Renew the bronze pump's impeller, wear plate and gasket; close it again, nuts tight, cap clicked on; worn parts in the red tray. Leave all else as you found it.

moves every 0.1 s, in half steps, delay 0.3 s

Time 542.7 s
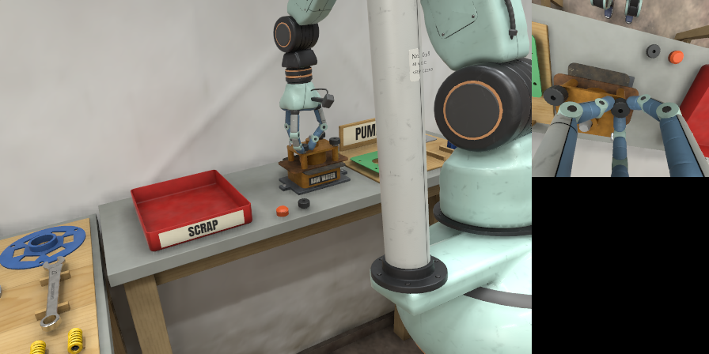C523 R516573479500600500403500478019t500483646i515509646m484508646e555451428

R500498500500382500500
R500498500500380500500
R500498500500386502500
R500498500500410502500i478486486m523489486
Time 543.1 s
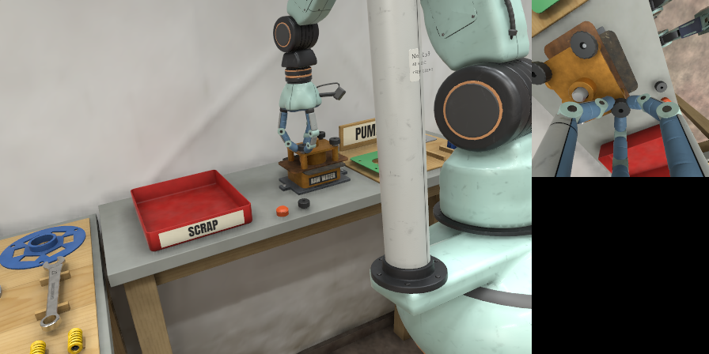C523 R516573479500600500457500410019t500483646i516509646m485509646e555451428

R500498500500438500500
R500498500500470500500t500515492i480488488m520490488
Rt500512494i484490491m517492491
hold
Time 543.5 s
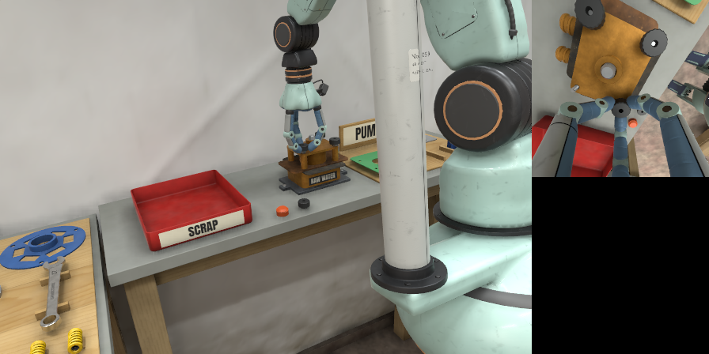C523 R515573478500600500535500406019t500483646i516509646m485509646e555451428

R500498500500500500500
hold
Rt500509496i488492493m513494493
R500498500500504500500t500503499i496497498m505498498
R500498500500512500500t500499500i501500500m499501500
R500500500500532500500t500497500i503501500m497501500
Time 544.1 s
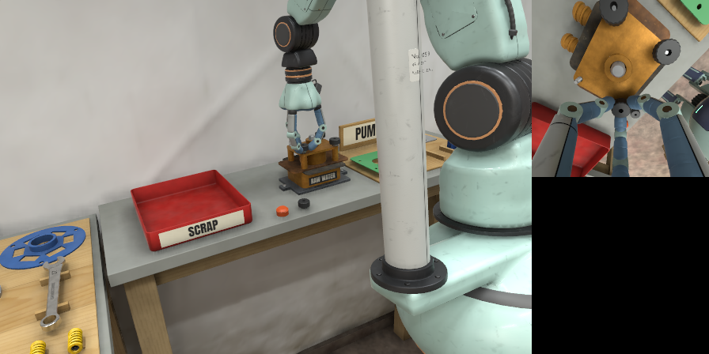C523 R515573478500600500547500412020t500483646i516509646m485509646e555451428

R500500500500556498500t500495500i504502500m496502500
R500500500500584498500
R500500500500606500500t500498500i501502500m497502500
R502500500500614500500t500499500m498501500
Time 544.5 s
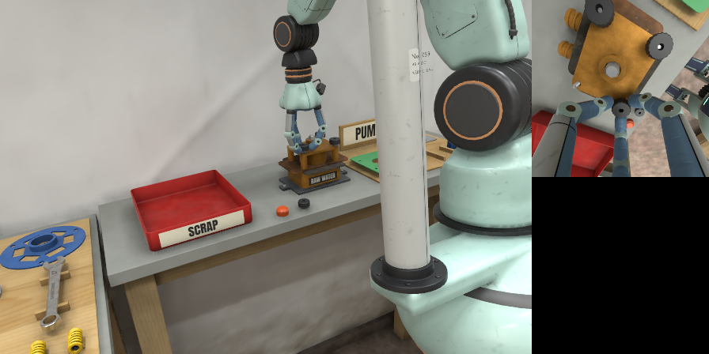C523 R515573479500600500531500405025t500480646i519510647m483511647e555451428

R502500500500618498500t500499500i500501500
R500500500500616498500
R498500500500616498500t500499500
R500500500500618500500
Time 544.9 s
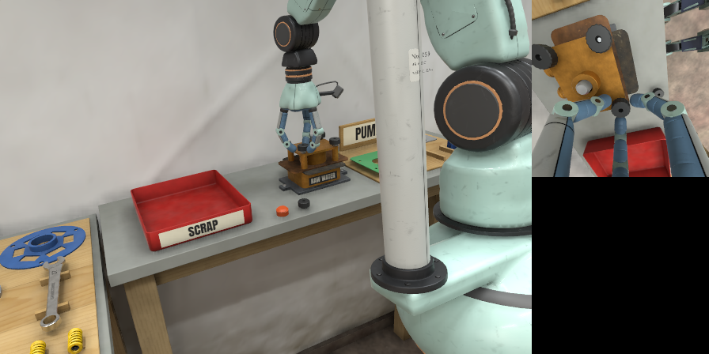C523 R516572479500600500455500411031t500477646i521512647m479512647e555451428

R500500500500618500500
R500500500500616498500
R500500500500616498500
R500500500500616500500
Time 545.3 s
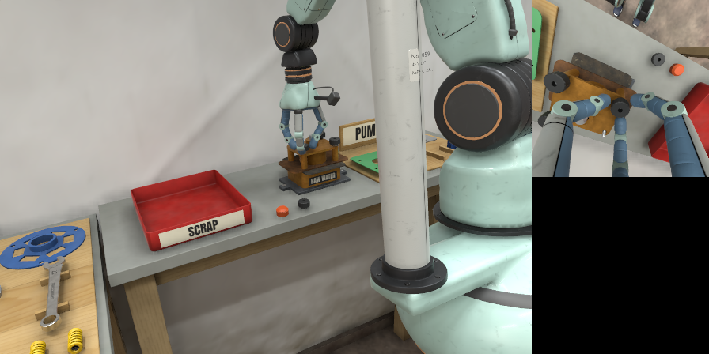C523 R516572478500600500402500478032t500476646i521512647m479512647e555451428

R500500500500616500500
R500500500500616498500
R500500500500618498500
R500500500500616500500
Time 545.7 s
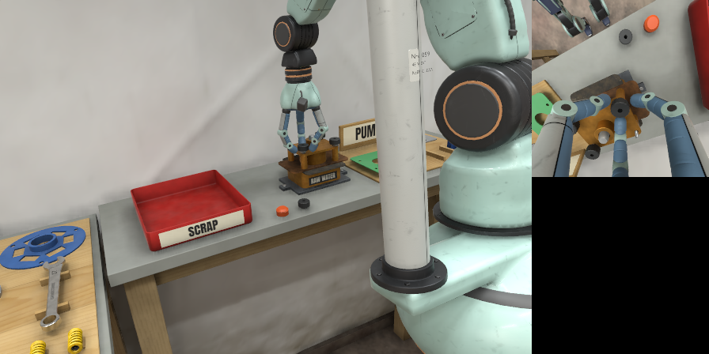C523 R516572478500600500420500561032t500476646i521512647m479512647e555451428

R500500500502618500500
R500500500500616498500
R500500500500616498500
R500500502500614500500
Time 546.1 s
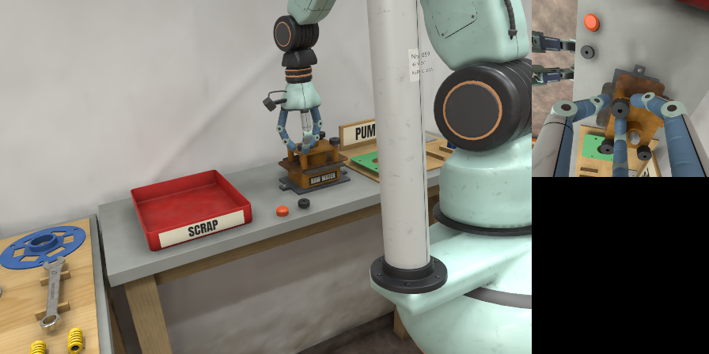C523 R516572478500600500497500600032t500476646i521512647m479512647e555451428

R500500500500616500500
R500500500500616498500
R500500500500618498500
R500500500502618498500
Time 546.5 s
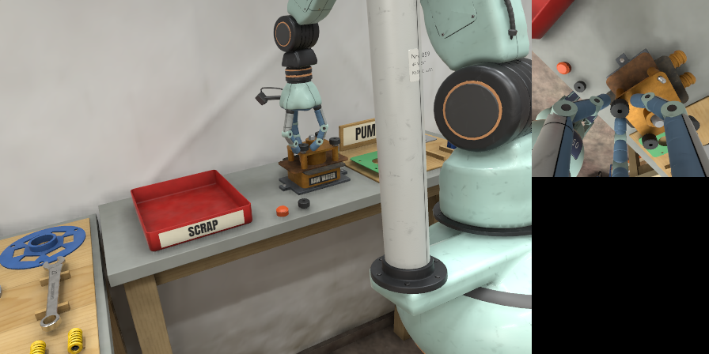C523 R516572479499600500574501567032t500476646i521512647m479512647e555451428

R500500500502612498500
R500500500500586500500
R500500500500556500500i501500500
R500500500500530500500
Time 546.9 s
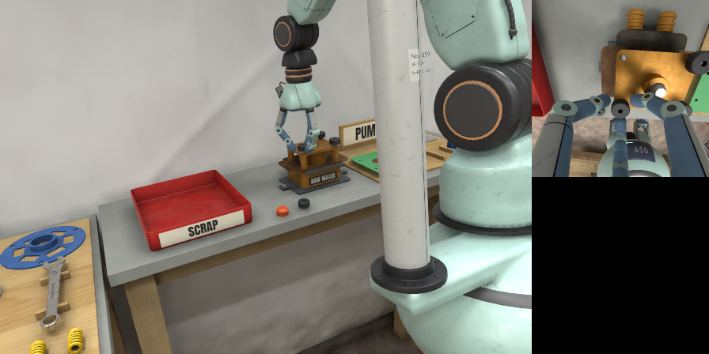C523 R516572479500600500599500485032t500476646i520512646m479512647e555451428

hold
hold
R500500500500498500500t500504500i496498500m504497500
R500500500500492500500
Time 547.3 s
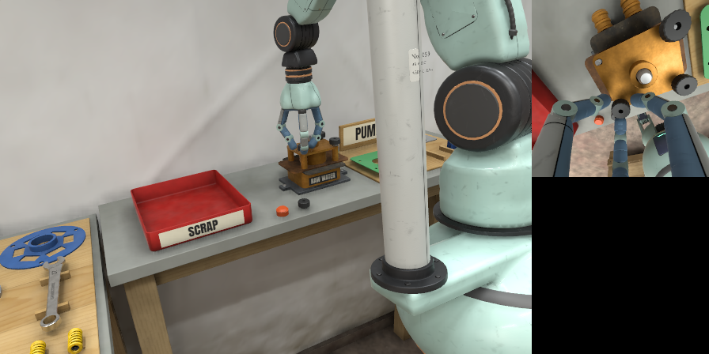C523 R516572479500600500587500450032t500476646i521512646m479512647e555451428

R500500498500478500500t500504500i496498500m505497500
R500500498500458500500t500504500i496498500m505497500
R500500500500424500500t500504500i496498500m505498500
R500500502500396500500t500500501i500499500m502500499
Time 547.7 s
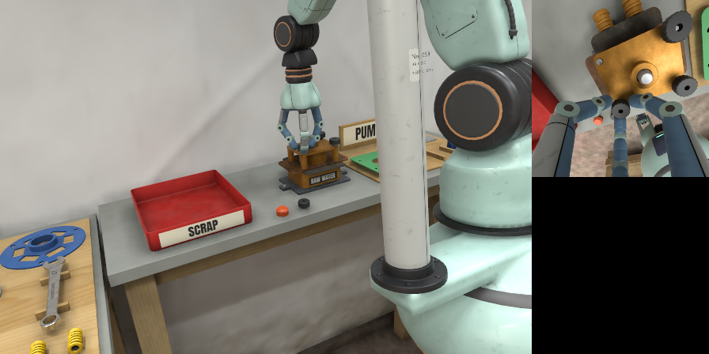C523 R516573479500600500589500454026t500479646i518511647m482510647e555451428

R500500500500384500500t500506497i491494495m511495494
R500500500500382502500t500513493i483489489m520490488
R500500502498380502500t500519489i477485484m526487483
R500498502500382500500i478486485m525487484
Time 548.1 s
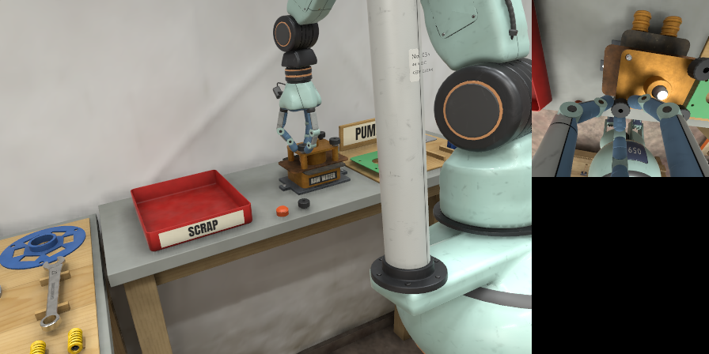C523 R516572478500600500599500514023t500481647i517511647m483509648e555451428

R500498502500382502500t500517491i479486486
R500498500500380502500
R500498502500380502500
R498498502500382500500
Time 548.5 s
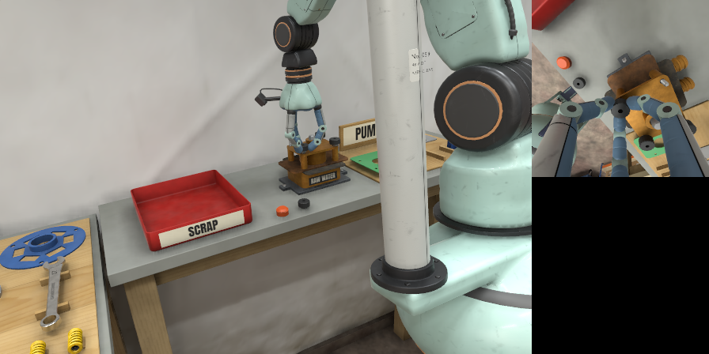C523 R516573478500600500551500586019t500483646i515509645m484508646e555451428

R498498500500380500500
R498498500500382502500
R498498500500382502500
R498498500500382500500
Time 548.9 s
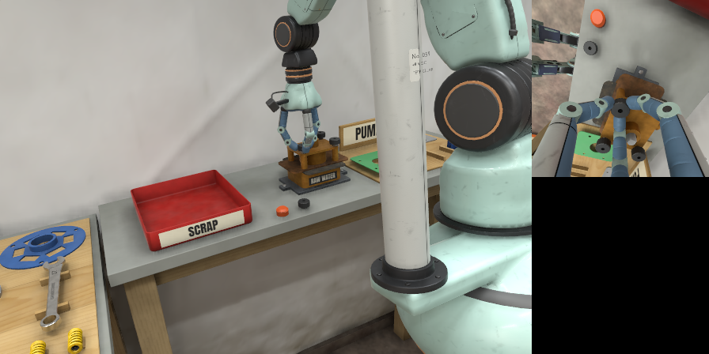C523 R516573478500600500465500594019t500482646i515509645m485508646e555451428

R498498500500382500500
R498498500498382500500
R500498500498380502500
R500498500500380502500
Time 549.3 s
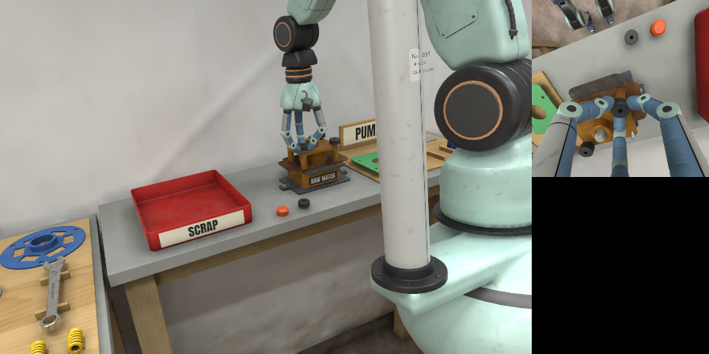C523 R516573478500600500405500532019t500482646i516509645m485508646e555451428

R500498500500380502500
R500498500500382500500
R500498500500382500500
R500498500500382502500
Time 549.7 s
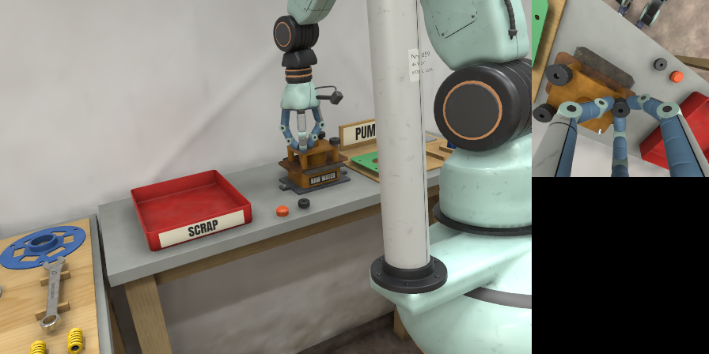C523 R516572479500600500416500446019t500482646i516509646m485508646e555451428

R500498500500380502500
R500498500500386500500i478488487m524488485
R500498500500410500500
R500498500500442500500
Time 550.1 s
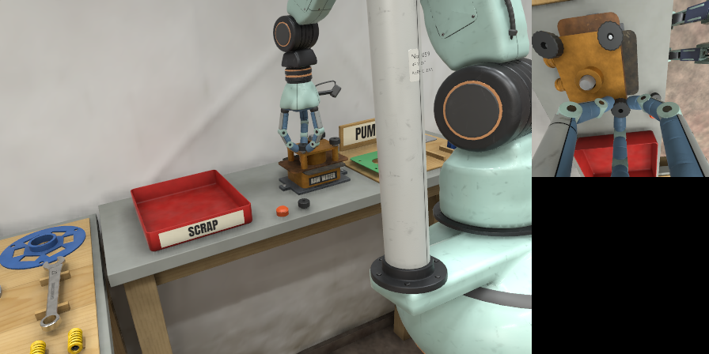C523 R516572478500600500488500401019t500483646i516509646m485508646e555451428

R500498500500470500500t500515493i481489489m521489488
Rt500512495i485491492m517492491
hold
Rt500512494
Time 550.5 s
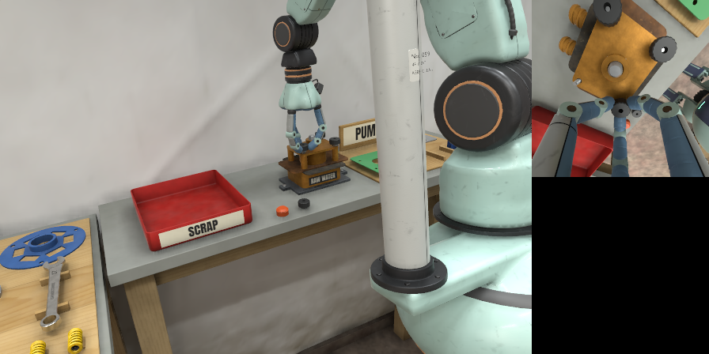C523 R515572478500600500545500411019t500483646i516509646m485508646e555451428

Rt500509496i488493494m513493493
R500500500500504500500t500503499i496497498m505498498
R500498500500512500500t500499500i501500500m499500500
R500498500500532500500t500497500i502502500m497501500
R500500500500556500500t500496500i503503500m496502500
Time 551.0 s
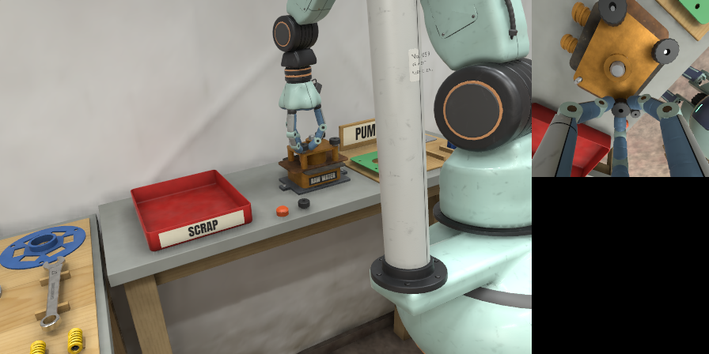C523 R515572478500600500546500411020t500482646i516510646m485508646e555451428

R500500500500584500500
R500500500500606498500t500498500
R500500500500614498500t500498500i501500500m498501500
R500500500500614500500i501500500m498501500
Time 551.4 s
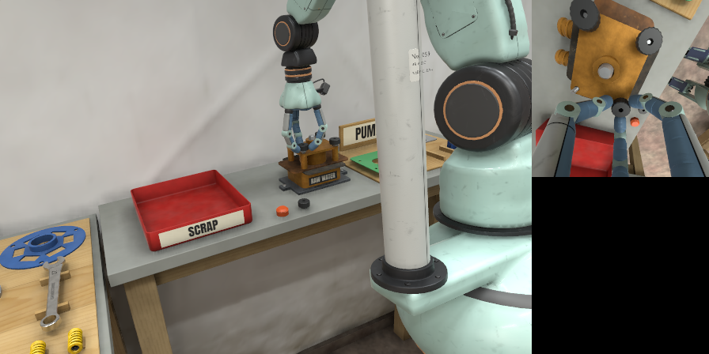C523 R515572478500600500516500401027t500479646i519511646m482510647e555451428

R500500500500616500500
R500500500500616498500t500499500
R500500500500618498500
R500500500500618498500
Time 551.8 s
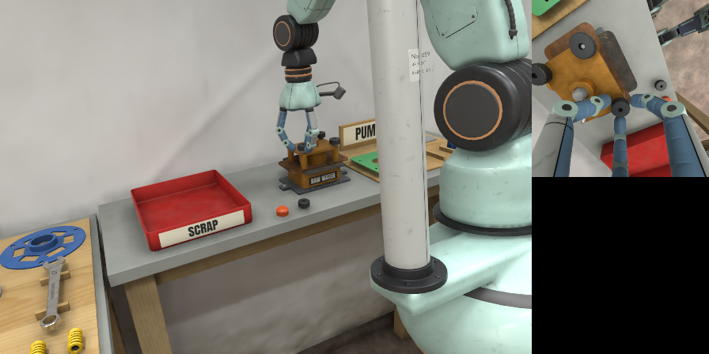C523 R516572478500600500436500423031t500476646i520512646m479511647e555451428

R500500500500616500500
R500500500500616500500
R500500500500618498500
R500500500500618498500
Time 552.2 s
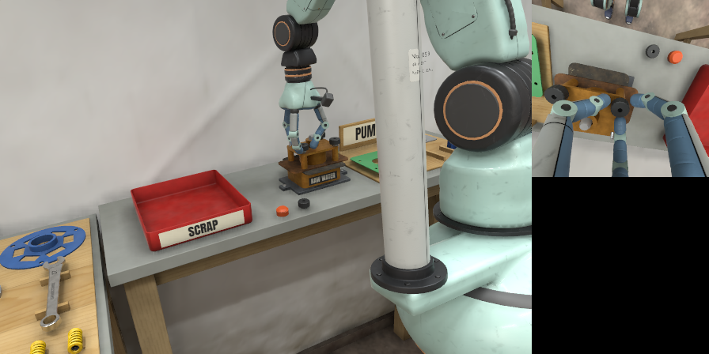C523 R516572478500600500400500499033t500476646i521512646m479512647e555451428

R500500500500616500500
R500500500500616500500
R500500500500616498500
R500500500500618498500
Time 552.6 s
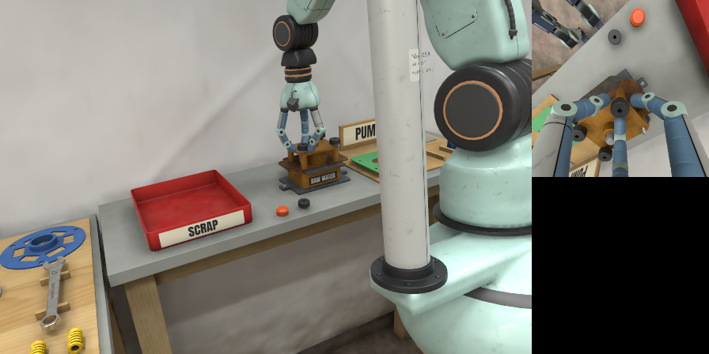C523 R515572478500600500436500577033t500476646i521512646m479512647e555451428

R500500500502616498500
R500500500502616500500
R500500500500616500500
R500500500500616500500
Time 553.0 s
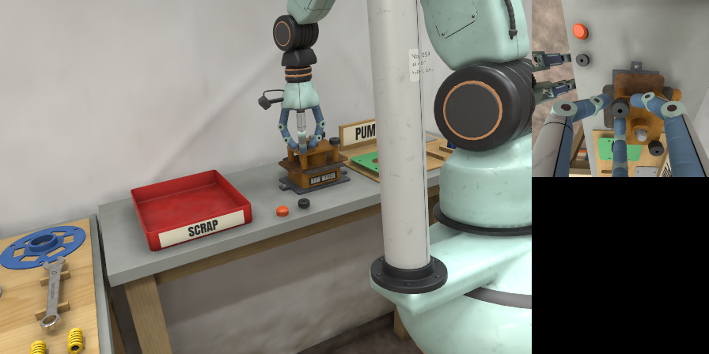C523 R516572478500600500518500598033t500476646i521512646m479512647e555451428

R500500500500616498500
R500500500500616498500
R500500500500616498500
R500500500500612500500
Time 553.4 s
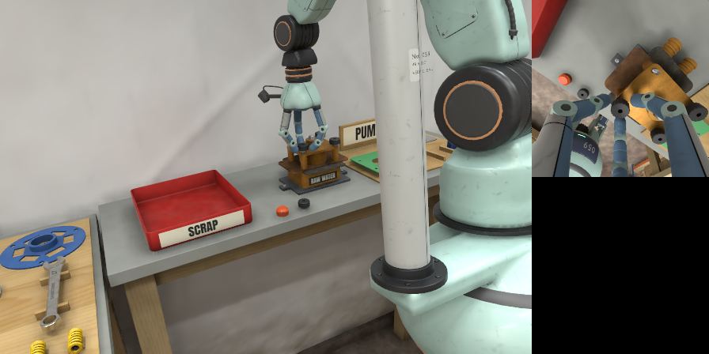C523 R515572479500600500587500550033t500476646i521512646m479512647e555451428

R500500500500588500500
R500500500500556498500
R500500500500530498500
hold
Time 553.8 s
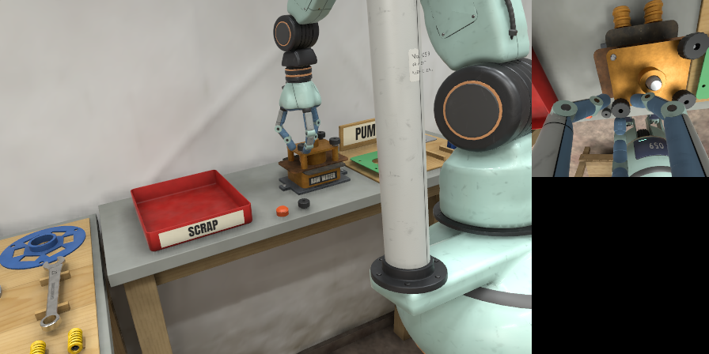C523 R516572478500600500595500469033t500476646i521512646m479512647e555451428

hold
Rt500504500i496497500m505498500
R500500500500494500500
R500500500500476502500t500504500m505498500
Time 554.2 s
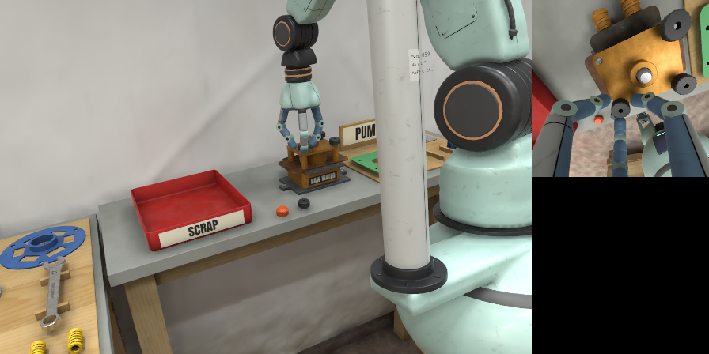C523 R516572478500600500587500451033t500476646i521512646m479512647e555451428

R500500500500456502500t500504500i496498500m505497500
R500500500500424500500t500504500i499500500m501500500
R500500500500398500500t500500501m502499499
R500500500500386502500t500506497i491494495m511495494
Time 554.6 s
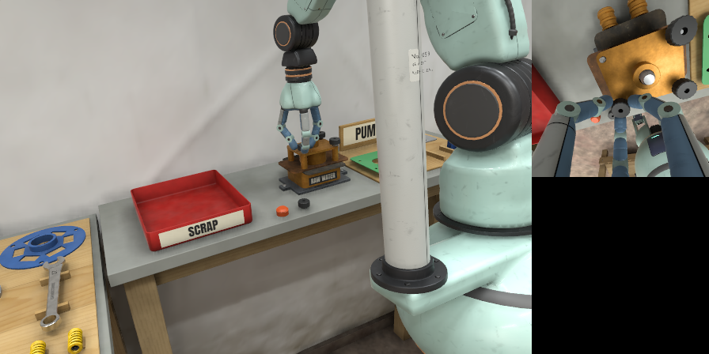C523 R516572478500600500593500463025t500480646i518510647m482510647e555451428

R500500500500380502500t500513493i482488489m520490489
R500500500500380502500t500519490i476485484m526487484
R500498500500380502500
R500498500500382502500t500517491i478486486m524488485
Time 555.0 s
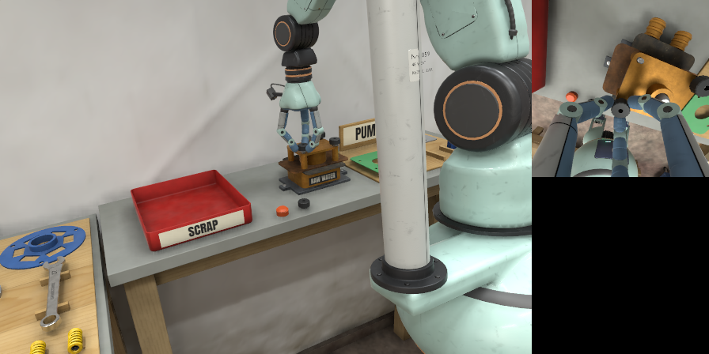C523 R516572478500600500593500536021t500482646i516510646m483508646e555451428

R500498500500382500500
R500498502500382500500
R498498502500382502500
R498498500500382502500
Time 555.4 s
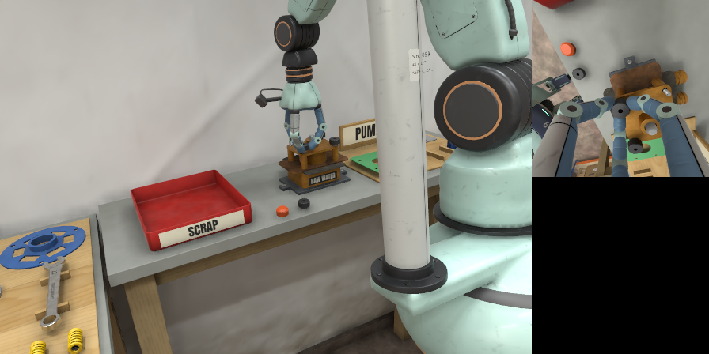C523 R516572478500600500530500596019t500482646i515509646m484508646e555451428

R500498500500382500500
R500498500500384500500
R498498500498382500500
R500498500498382500500
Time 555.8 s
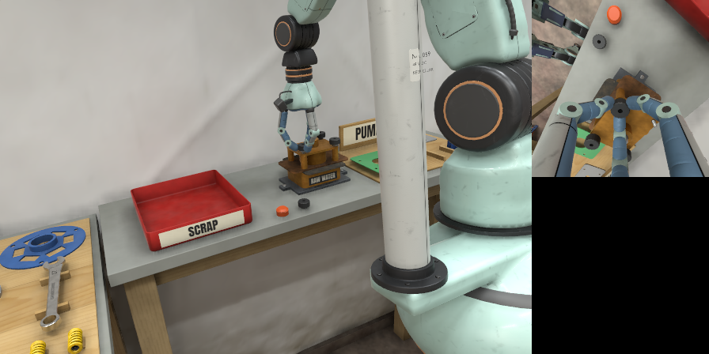C523 R516572478500600500444500583019t500482646i515509646m484508646e555451428

R500498500500382502500
R500498500500380502500
R500500500500382500500
R500502500500382500500
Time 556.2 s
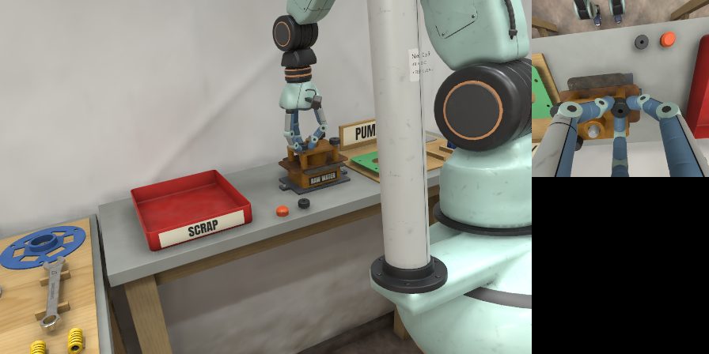C523 R516572478500600500400500509019t500482646i515509646m485508646e555451428

R500500500500382502500
R500500500500382502500
R500500500500384500500
R500500500500382500500
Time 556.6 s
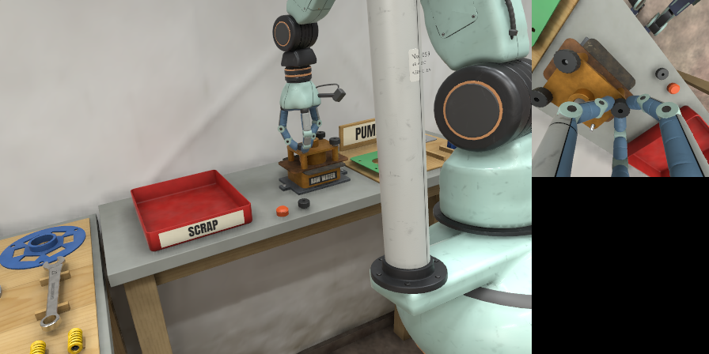C523 R516572478500600500430500428019t500482646i515509646m485508646e555451428

R500500500500386500500
R500496500500412500500
R500494500500442500500
R500496500500472502500
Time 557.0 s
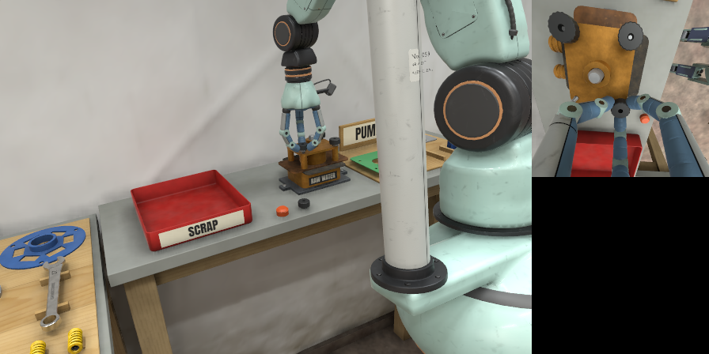C523 R516572479500600500512500401019t500483646i516509646m485508646e555451428

Rt500515492i481489488m520490488
R500500500500500500500t500512494i484491491m517492491
hold
R500496500
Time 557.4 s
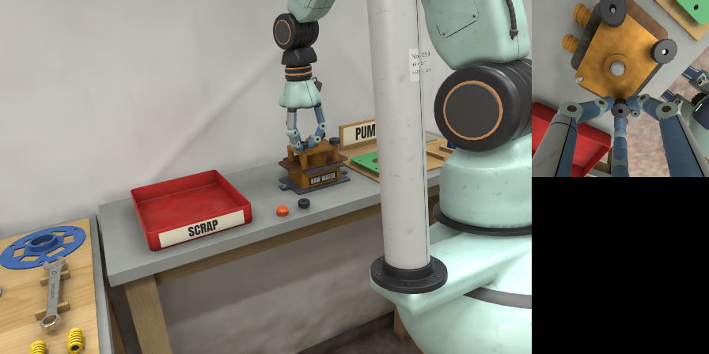C523 R516571478500600500547501412019t500482646i516509646m485508646e555451427

R500478500m516491491
R500460500500504500500
R503458494500522500500
R505466491500544500500
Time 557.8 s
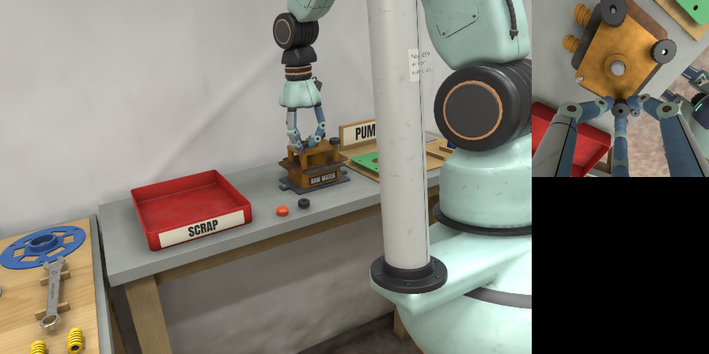C523 R516571478500600500547500412020t500482646i516509646m485509646e556451427

R508482485498570498500
R508494481498592498500t500514493i481490490m518490490
R510500479500604500500t500516492i479489488m520489488
R510500479500608500500t500517491i477488486m523487486
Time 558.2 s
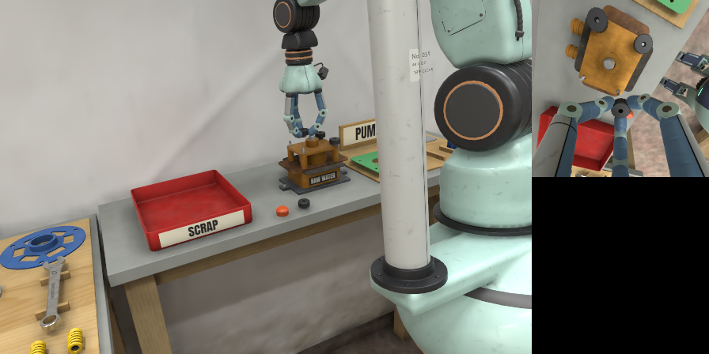C523 R516562477500600501525501403020t500482646i516509646m485509646e559448422

R512500479500610498500
R510500479500608498500
R510498479500608498500
R511500477500608498500
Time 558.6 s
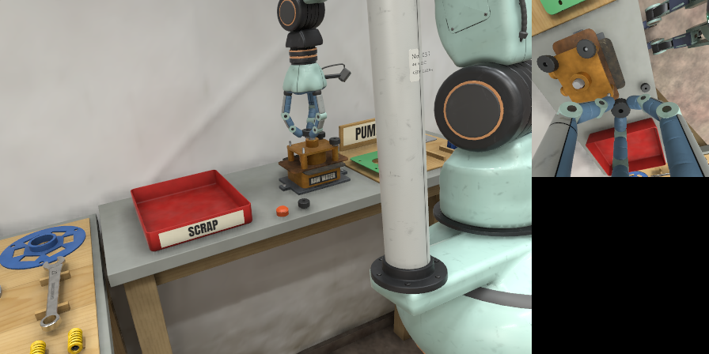C523 R518562472500600500449500414019t500483646i516509646m485509646e561447419

R511500477500610500500
R511500477500610500500
R510500479498610498500
R510502479498610498500
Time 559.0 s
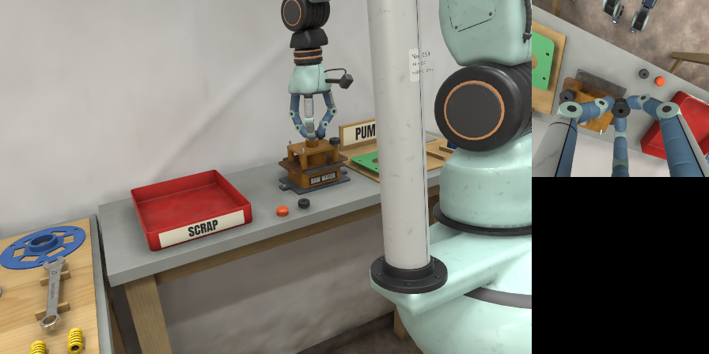C523 R521562468501600500402501478019t500483646i516509646m485509646e564445416

R510512479500608500500
R510526479500600500500
R510554483500580498500
R507584489500558498500
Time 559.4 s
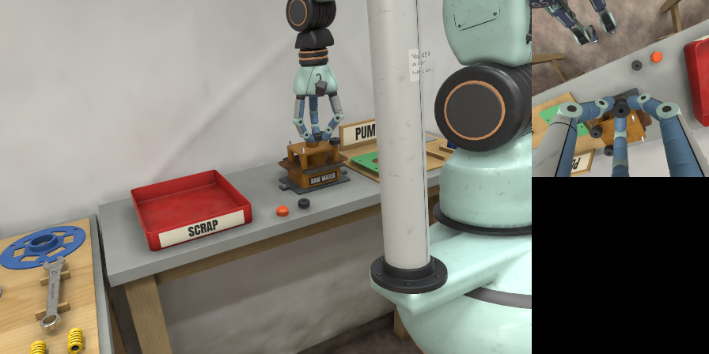C523 R523563463500600499417501556019t500483646i516509646m485509646e566444413

R502600496500532500500
R500602498502512500500
R500590498
R500572498
